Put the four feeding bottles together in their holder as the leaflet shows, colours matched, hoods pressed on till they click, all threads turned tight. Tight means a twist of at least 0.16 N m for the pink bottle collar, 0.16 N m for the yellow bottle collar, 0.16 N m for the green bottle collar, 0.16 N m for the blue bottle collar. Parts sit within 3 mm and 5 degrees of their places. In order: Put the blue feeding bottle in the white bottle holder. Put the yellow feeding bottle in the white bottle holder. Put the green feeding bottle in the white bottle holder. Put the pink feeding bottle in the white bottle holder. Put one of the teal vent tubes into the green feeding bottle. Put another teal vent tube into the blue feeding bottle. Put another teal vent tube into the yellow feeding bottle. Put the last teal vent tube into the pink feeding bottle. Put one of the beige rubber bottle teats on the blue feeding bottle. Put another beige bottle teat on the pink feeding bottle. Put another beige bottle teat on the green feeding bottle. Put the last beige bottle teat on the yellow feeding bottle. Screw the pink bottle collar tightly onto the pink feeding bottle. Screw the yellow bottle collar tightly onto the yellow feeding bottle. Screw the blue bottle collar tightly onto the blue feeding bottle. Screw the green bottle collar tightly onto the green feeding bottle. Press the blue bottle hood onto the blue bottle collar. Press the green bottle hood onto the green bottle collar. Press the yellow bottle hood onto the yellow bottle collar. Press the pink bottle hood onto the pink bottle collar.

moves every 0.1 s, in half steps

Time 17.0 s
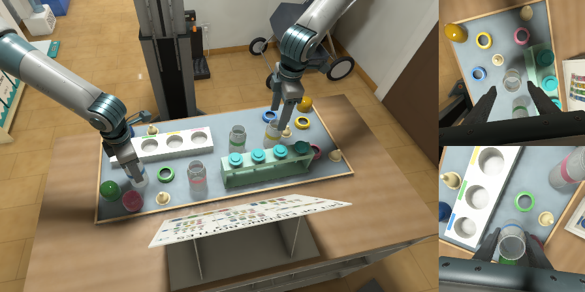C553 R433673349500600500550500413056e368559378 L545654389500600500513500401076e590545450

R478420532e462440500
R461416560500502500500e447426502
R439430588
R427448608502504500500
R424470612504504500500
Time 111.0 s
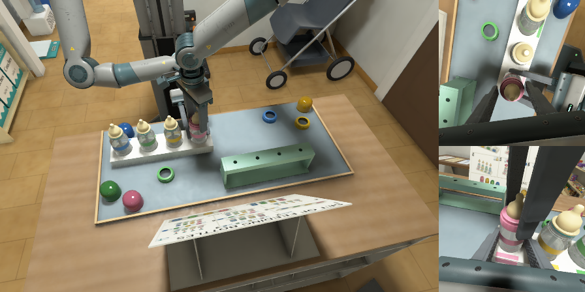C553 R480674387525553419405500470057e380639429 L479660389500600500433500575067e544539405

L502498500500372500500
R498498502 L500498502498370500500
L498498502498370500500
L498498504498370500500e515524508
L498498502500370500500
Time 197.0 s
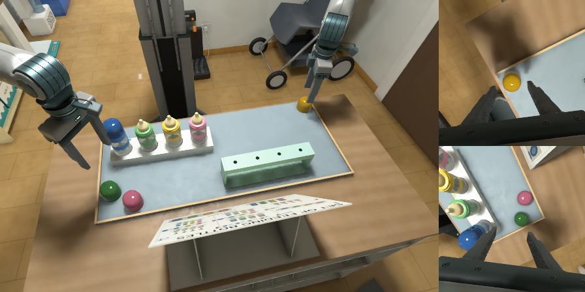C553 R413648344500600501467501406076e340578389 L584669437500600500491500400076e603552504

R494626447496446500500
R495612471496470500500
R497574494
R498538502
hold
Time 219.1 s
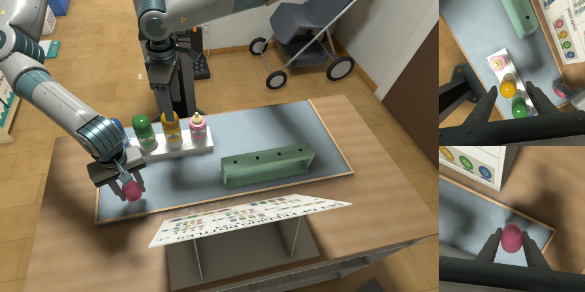C553 R435672333501600498413500450049e369591387 L466633378500600500490500401074e545545405

R563376584496500496500e482464486 L636486407
R573386595495500495500 L640512404
R576396604495500495500 L636524405
R582404610495500495500 L616528419e528518517
R583414615495500495500 L592526434
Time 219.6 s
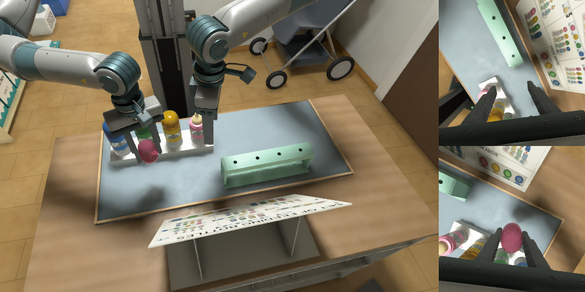C553 R450648352504600493413500450049e367585385 L495635358499600501490500401076e558547413

R587422619495500495500 L557516462
R590430621495500495500
R594442626495500495500 L506500497
R594458626493498495500e589484498
R583484615495498495500e581476497
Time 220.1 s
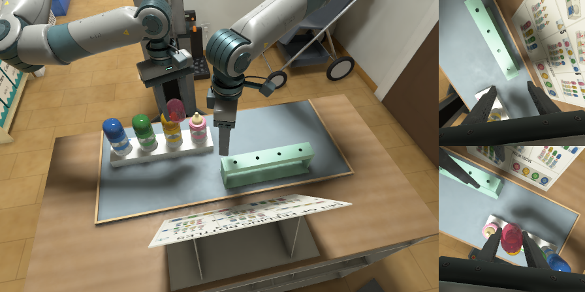C553 R469634377507599487413500450049e382584384 L502637353500600500490500401076e559548414

R567508595495498495500e566490504
R543536563498500498500e541512509
R520550535
R505540513
hold
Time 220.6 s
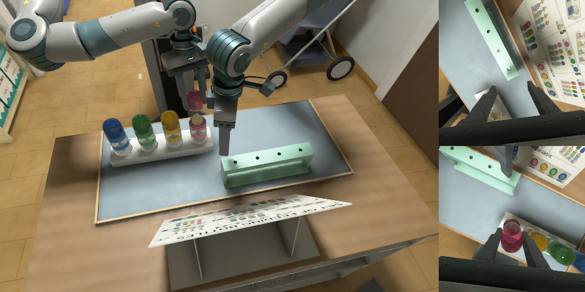C553 R479641390508599485413499450049e391585385 L502637353500600500490500401076e559547414

R498504502
hold
hold
hold
L496498502
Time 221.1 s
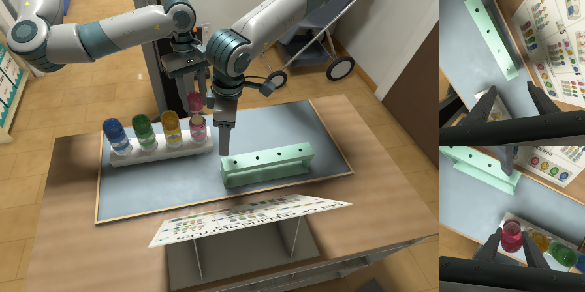C553 R479641390508599485413500450049e391586386 L502637353500600500490500401076e559547414

R496498500 L494496501
hold
hold
hold
hold
R498518502
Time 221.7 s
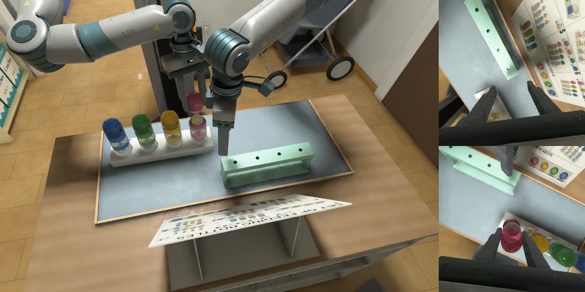C553 R479641390508599485413500450049e390586386 L502637353500600500490500401076e558547413

R498540502
R496558502
R496560502
R498548502
R498532502498500498490
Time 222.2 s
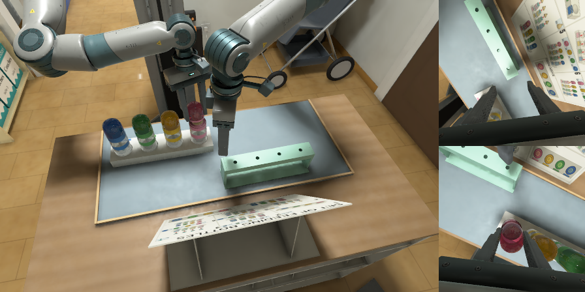C553 R479652390508599485413500450052e389591388 L502637353500600500490500401076e559547414

R500516498498500498490
R502506496500500498490
R503498492500500500490
R505498493502500500490
R503498494507500505490
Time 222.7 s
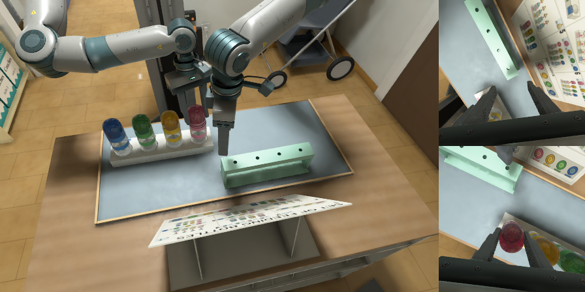C553 R480654388509599486413500450055e390592388 L502637353500600500490500401076e559547414

R500502498515500510500
R498504500523500513500
R498504502523500513500
R498502504517500510500
R495500507507500505500
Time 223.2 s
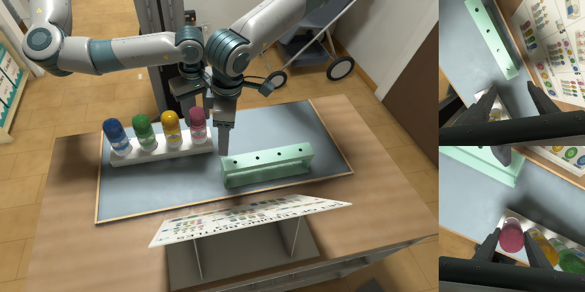C553 R480655388500600500413500450056e394591389 L502637353500600500490500401076e558547413

hold
hold
hold
hold
R498508502
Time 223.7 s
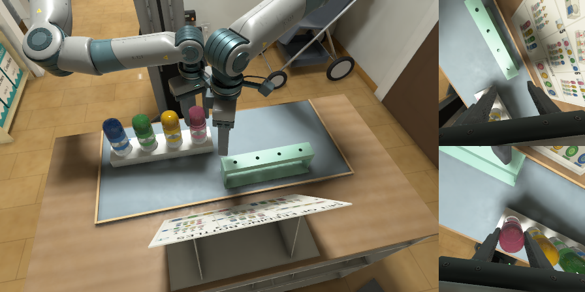C553 R480655389500600500413500450056e395591389 L502637353500600500490500401076e558547413

R498516502
R498522504
R496524504
hold
R496522502
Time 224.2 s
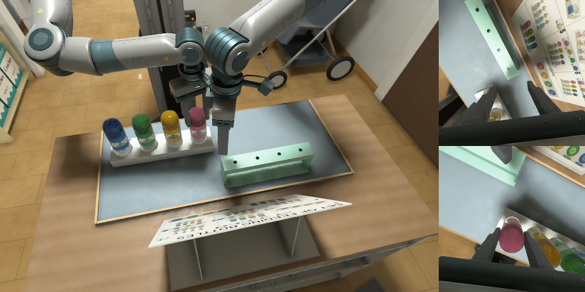C553 R480656389500600499413500450056e395592389 L502637354500600499490499401076e558547413

R496506502
R496490504
R496476504
R496462504e501476490
R496464502
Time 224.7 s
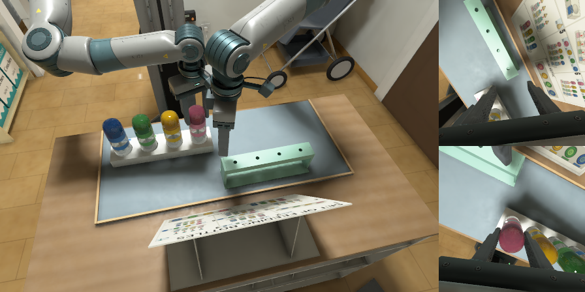C553 R479653389500600500413500450056e394591388 L502637353500600500490500401076e558547413

hold
hold
hold
hold
R498498502
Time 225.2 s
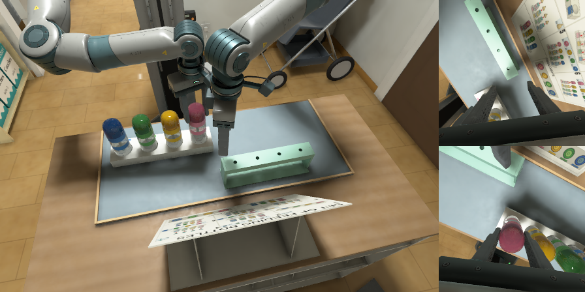C553 R479652389500600500413500450056e394589388 L502637353500600500490500401076e558547413

hold
R498500504
R498514502
R498528502500500500516
R498528502
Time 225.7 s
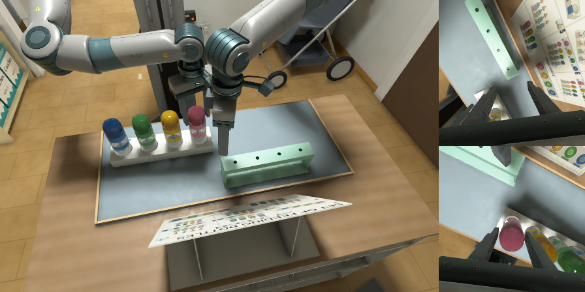C553 R479654389500600500413500450072e394590388 L502637353500600500490500401076e558547413

hold
hold
hold
hold
R498464502
R498430502 L499498506
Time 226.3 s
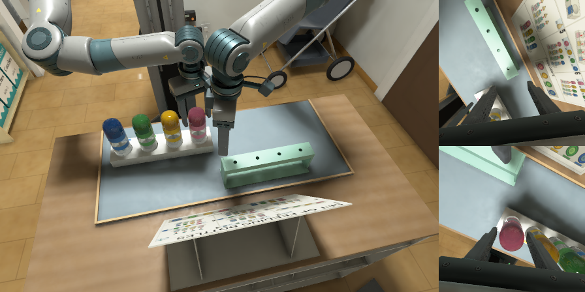C553 R479653389500600500413500450072e394591389 L502637353500600500490500401076e559547413

R494400501 L512494521
R484396502 L525488543
R445406502e455436469 L546482572
R405422501e413430466 L559476594500500500524
R365444498e372444473 L568474605
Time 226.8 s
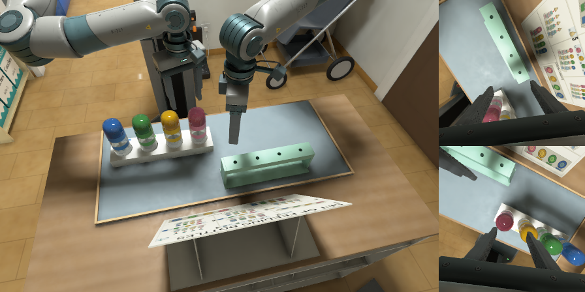C553 R470634388500600499413500450072e388579383 L510634365500600499490499401100e568546421

R343462500e352468489 L566474606
R333476498e341484503 L556478591
R329484498502500502528 L544484572
R329490498 L525490543
R329494498 L512496521
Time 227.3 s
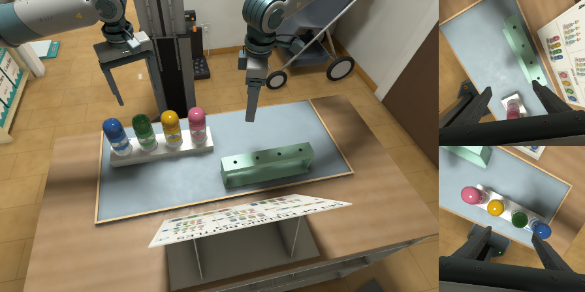C553 R435629388500600499413500450100e355574383 L520631381500600499490499401100e582543437

R329498498
R327500500
R327502500
R329502500
R331504500
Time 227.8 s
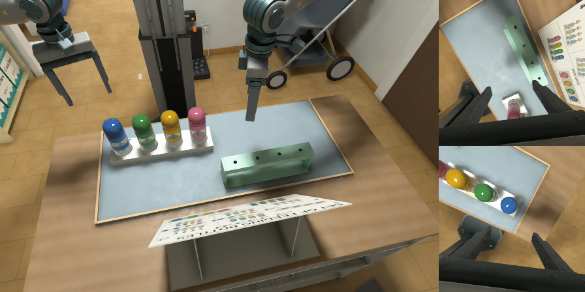C553 R399630387500600500414500450100e319571398 L520631381500600500490500401100e582543437

R337504501
R357504499
R387504499e414470580
R432502500
hold
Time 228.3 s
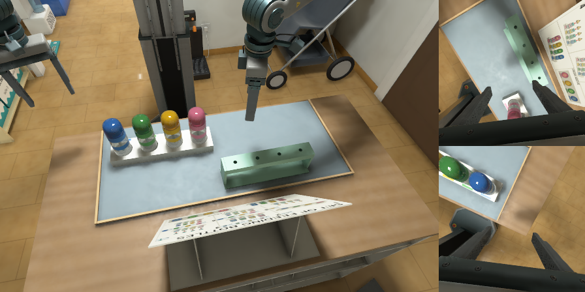C553 R374631387500600500414500450100e295565418 L520631381500600500490500401100e582543437

R494498501
hold
hold
hold
hold
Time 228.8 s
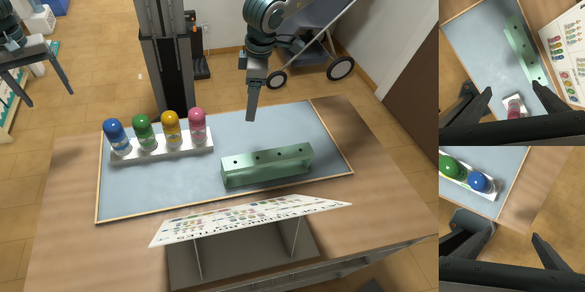C553 R373631386500600500413500450100e295565418 L520631381500600500490500401100e582543437

hold
R502498504 L502498504
hold
hold
L502498502
hold
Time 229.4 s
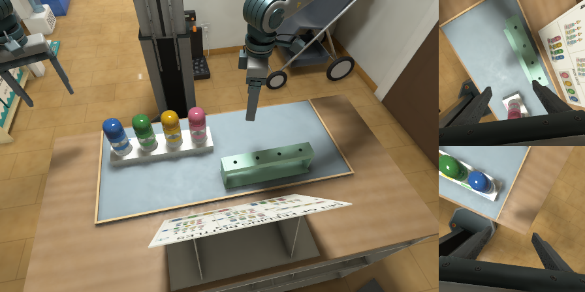C553 R374631387500600500413500450100e295565418 L521631381500600500490500401100e582543437

hold
hold
hold
hold
hold
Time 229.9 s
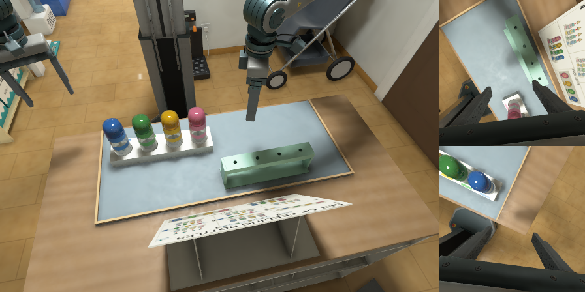C553 R374631387500600500413500450100e295565418 L521631381500600500490500401100e582543437

done
